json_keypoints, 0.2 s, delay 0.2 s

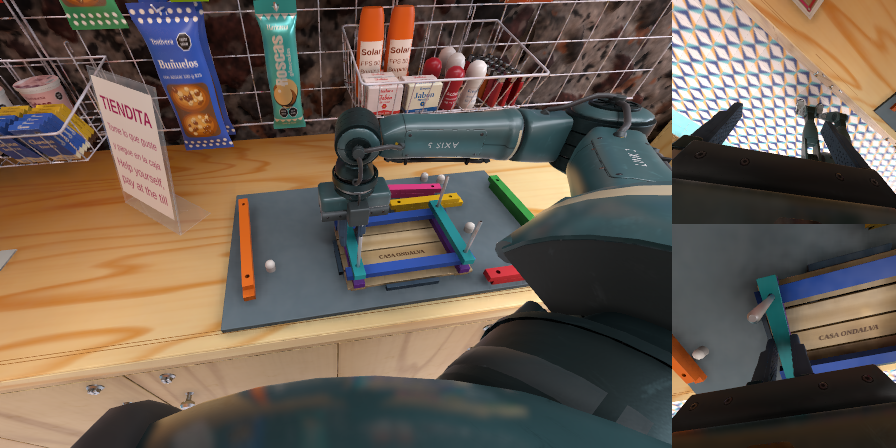R 383 -270 68, 1 0 -100, -41 -91 -1, 19. L 420 419 337, 0 0 -100, 0 -100 0, 110. Base. Head -34 46. Camera 96 -45 475, 58 -39 -71, -56 -83 0
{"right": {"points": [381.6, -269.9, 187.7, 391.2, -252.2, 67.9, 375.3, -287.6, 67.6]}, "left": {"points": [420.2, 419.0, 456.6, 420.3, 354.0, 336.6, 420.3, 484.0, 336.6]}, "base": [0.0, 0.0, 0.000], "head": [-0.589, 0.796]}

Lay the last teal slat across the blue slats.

{"right": {"points": [381.8, -270.0, 186.8, 394.1, -245.3, 67.0, 372.5, -294.5, 66.7]}, "left": {"points": [420.2, 418.9, 456.7, 420.3, 353.9, 336.7, 420.3, 483.9, 336.7]}, "base": [0.0, -0.1, 0.000]}
